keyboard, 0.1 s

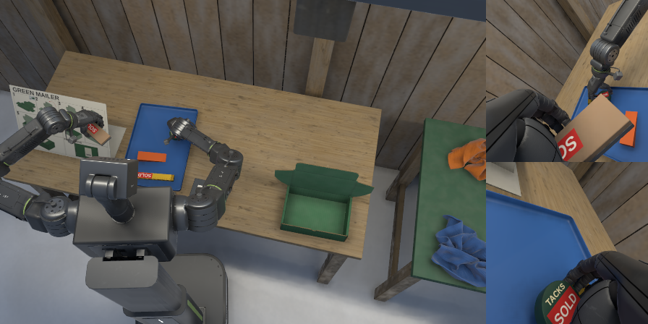R -336 1744 969, 1 100 1, -52 0 85, 51, tips 13 8 105, 18 72 106, 3 72 106, -10 67 102, -23 68 92. L -572 1439 816, 0 100 1, -69 0 -72, 40, tips 13 -12 105, 18 -65 105, 4 -65 106, -11 -64 102, -23 -60 92. Base. Camera 2594, -2 90 43, 100 2 0

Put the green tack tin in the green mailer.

R> d6 r17 s5 x15 L> x15
